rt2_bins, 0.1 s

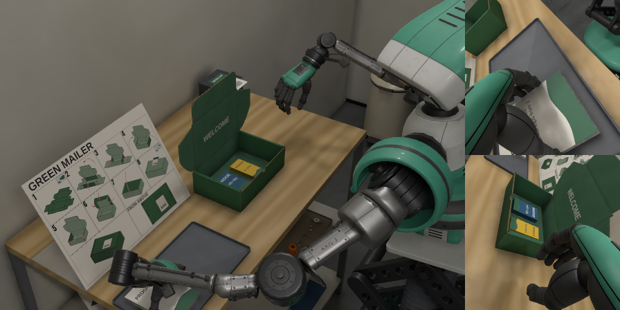R 516 -229 946, 5 13 -99, 33 93 14, 36, tips 15 21 124, 21 72 125, 4 72 125, -12 72 122, -28 75 109. L 458 479 817, -2 -2 -100, 2 100 -2, 96, tips 15 9 123, 21 -107 123, 4 -107 124, -12 -106 121, -27 -101 104. Base. Camera -186 1189 1954, 44 -67 -60, -84 -54 -1

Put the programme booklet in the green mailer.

0 128 128 128 128 128 128 160 128 128 128 128 128 128 128 128 128 128 128 128 128 128 128 128 128 128 128 128 128 28 128 125 129 128 131 129 128 131 129 128 128 128 128 130 129 128 128 128
